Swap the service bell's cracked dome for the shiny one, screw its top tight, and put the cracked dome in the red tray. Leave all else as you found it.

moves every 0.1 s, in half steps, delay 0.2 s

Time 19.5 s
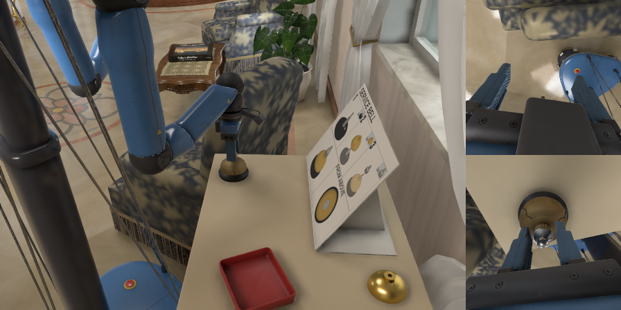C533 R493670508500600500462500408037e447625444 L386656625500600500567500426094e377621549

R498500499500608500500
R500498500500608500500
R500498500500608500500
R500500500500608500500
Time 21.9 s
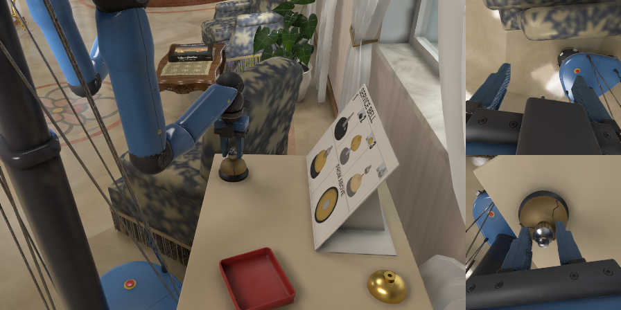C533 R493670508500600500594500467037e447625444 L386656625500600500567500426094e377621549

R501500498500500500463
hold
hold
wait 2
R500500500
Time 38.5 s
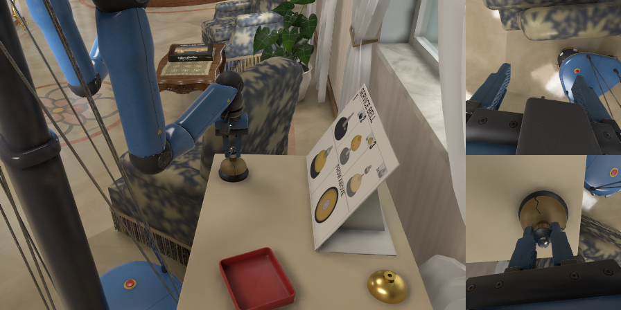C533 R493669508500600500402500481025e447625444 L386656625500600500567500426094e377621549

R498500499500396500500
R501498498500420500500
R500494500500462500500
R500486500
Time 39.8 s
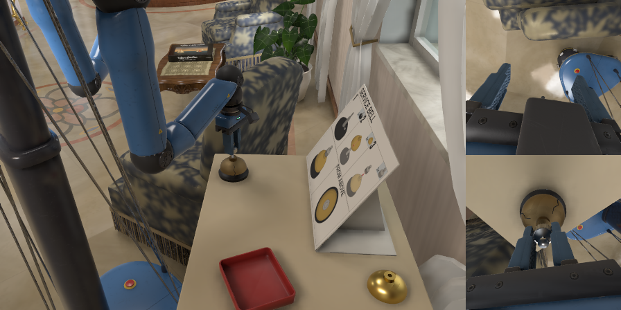C533 R494665508500600500444500417025e448625446 L386656625500600500567500426094e377621549

R587516498
R578540497
R557566498
R529572498
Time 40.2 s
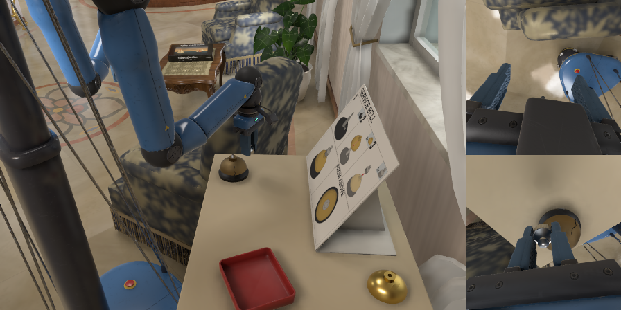C533 R511668507499600500444500417025e456624453 L386656625500600500567500426094e377621549

R508564498
R498548499
R497532501501500498521
R500516500
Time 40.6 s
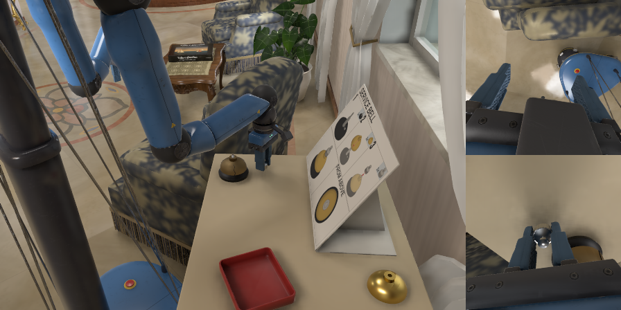C533 R516684507500600500444500417025e457624453 L386656625500600500567500426094e377621549

R500504500
hold
hold
hold
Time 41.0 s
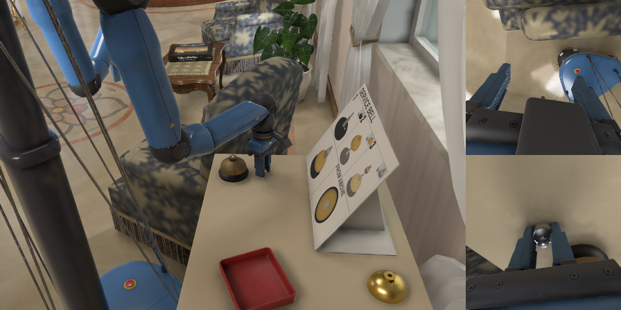C533 R516686507500600500443500418038e457624453 L386656625500600500567500426094e377621549

hold
hold
R500480500
R500456500
R500432500
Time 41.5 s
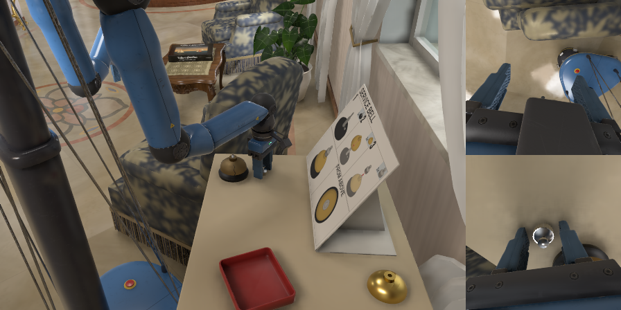C533 R516686507500600500443500417046e457624453 L386656625500600500567500426094e377621549

R494420499
R469428501
R443446502
R425470502
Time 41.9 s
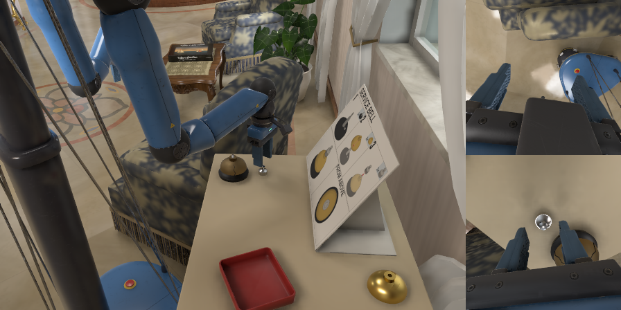C533 R515670507501600501443501418046e456624453 L386656625500600500567500426094e377621549

R416492501
R426500500499500502500
R446502501
R473502503
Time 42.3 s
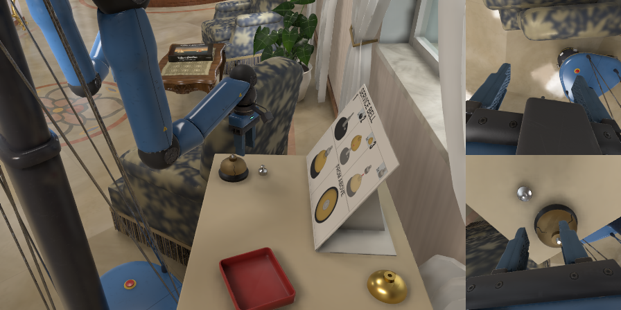C533 R497665507501600500444501417046e449625446 L386656625500600500567500426094e377621549

R493500500
R500500500
hold
R500502500
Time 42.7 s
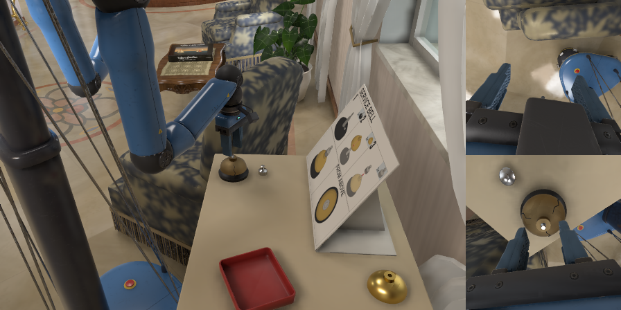C533 R493665508500600500443500418046e447625445 L386656625500600500567500426094e377621549

R498514499
R498528499
R500536500
R500534500
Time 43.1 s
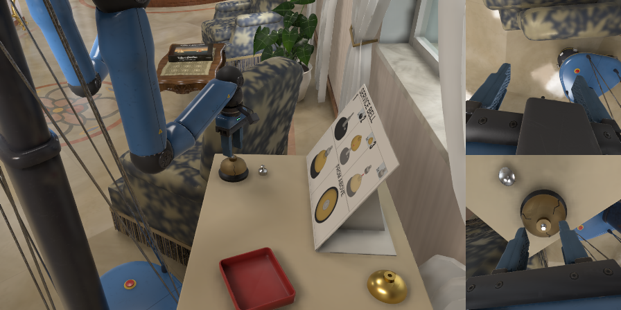C533 R493667508500600500443500418046e447625444 L386656625500600500567500426094e377621549

R500520500
hold
hold
R500498500500500500460
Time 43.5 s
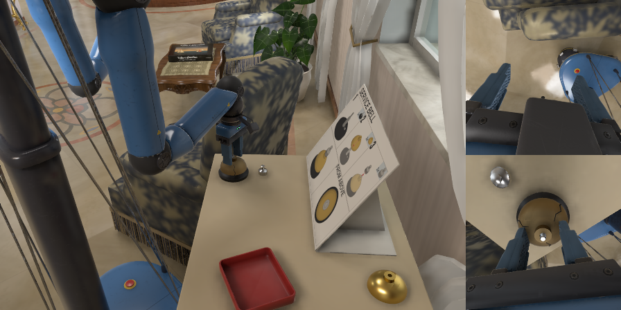C533 R493673508500600500443500418046e447625444 L386656625500600500567500426094e377621549

R500500500500500500460
R500500500500500500460
R500500500500500500460
hold
hold
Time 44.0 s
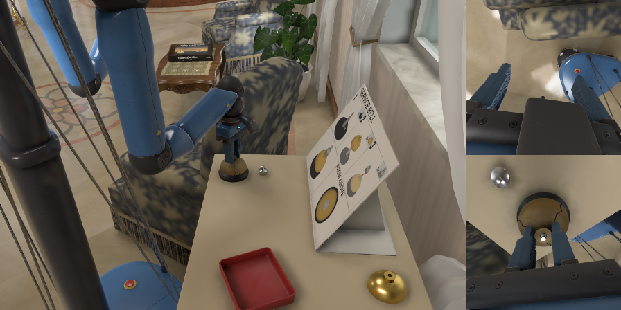C533 R493673508500600500443500418023e447625444 L386656625500600500567500426094e377621549

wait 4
R500474500
R502448497
R509432484502504497500
R521430468505510496500
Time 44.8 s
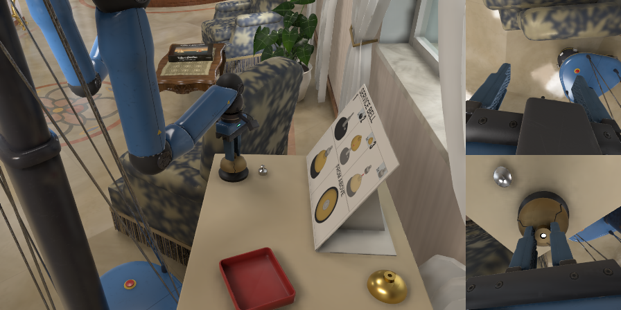C533 R494667508500600500444500417023e447625444 L386656625500600500567500426094e377621549

R536458442503516499500
R551490421499520502500
R556504412497522501500
R557508411496524500500
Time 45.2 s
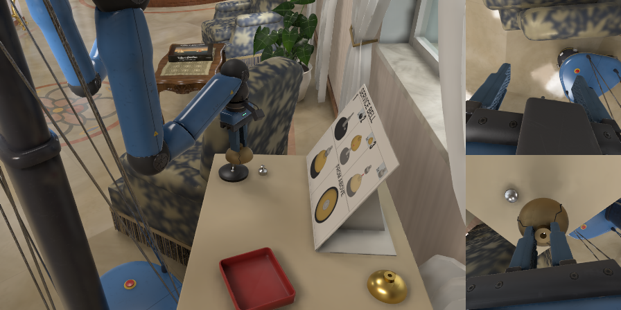C533 R501658496501600503435503424023e445625443 L386656625500600500567500426094e377621549

R554508409496524500500
R549506408497524501500
R540508405497524501500
R531508400497524501500
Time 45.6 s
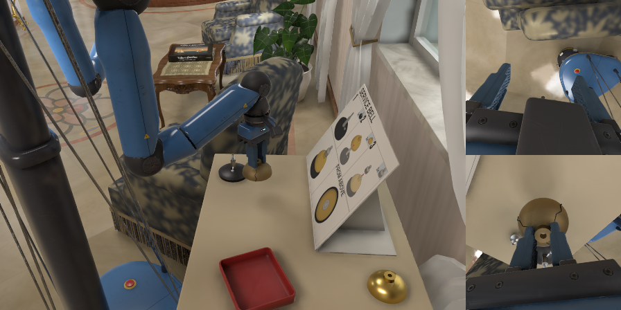C533 R513659476500600501422501438023e444625443 L386656625500600500567500426094e377621549

R521510397497522501500
R511510395498522499500
R499510395498526499500
R492510395498530499500
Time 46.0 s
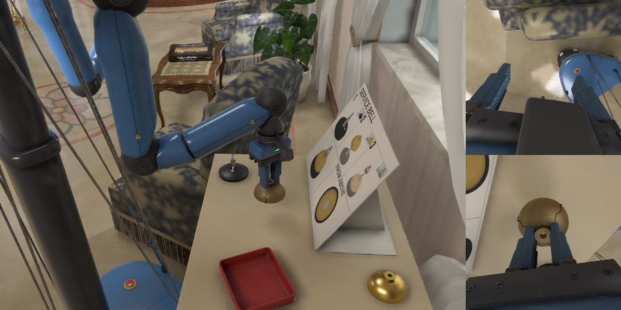C533 R518661453500600501412500452023e442625443 L386656625500600500567500426094e377621549

R485510396497530501500
R479510397497528501500
R475512397498528499500
R469512398497528501500
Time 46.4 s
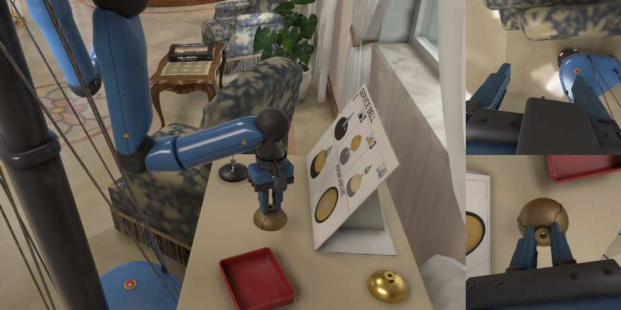C533 R514664427500600501403501476023e439625446 L386656625500600500567500426094e377621549

R466512401497526501500
R465512405499524502500
R469510419499522502500
R474506438497516501500
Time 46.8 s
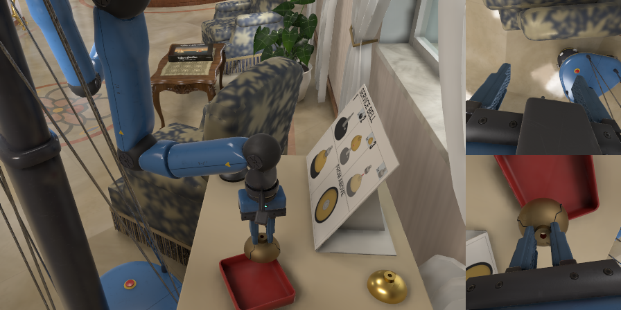C533 R507666408500600501400500493023e440625448 L386656625500600500567500426094e377621549

R485502466497508501500
hold
R501500498
hold
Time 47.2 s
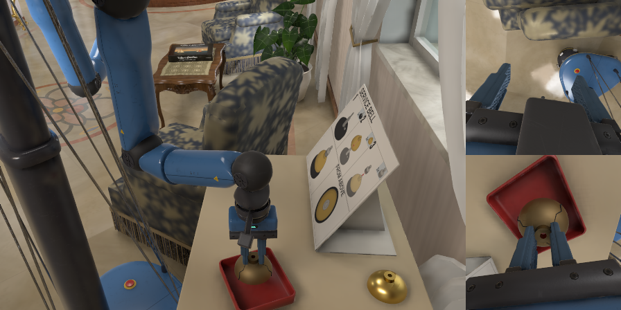C533 R504667400500600500400500501023e442625448 L386656625500600500567500426094e377621549

R500500500
hold
R502504497
R505514491
R505526491
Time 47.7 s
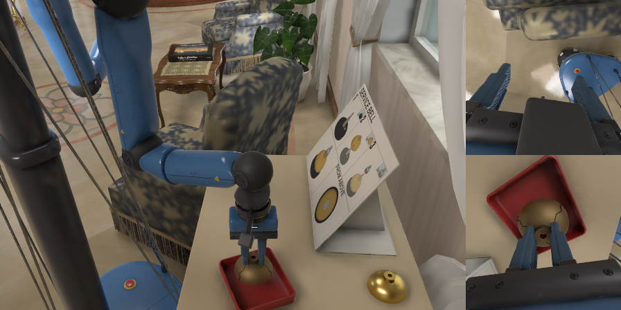C533 R504667400500600500400500501023e442625447 L386656625500600500567500426094e377621549

R503534495
R501536498
R500532500
R499522502500500500523
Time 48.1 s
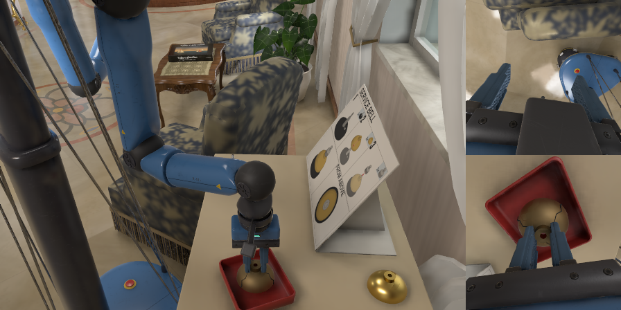C533 R505674398500600500400500501023e443625447 L386656625500600500567500426094e377621549

R499510502
R500502500
hold
hold
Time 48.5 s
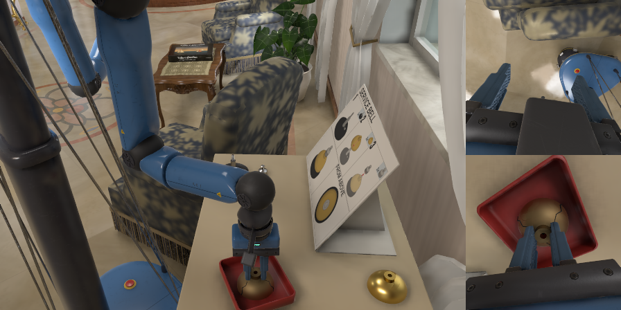C533 R505678398500600500400500501023e442625447 L386656625500600500567500426094e377621549

hold
hold
hold
hold
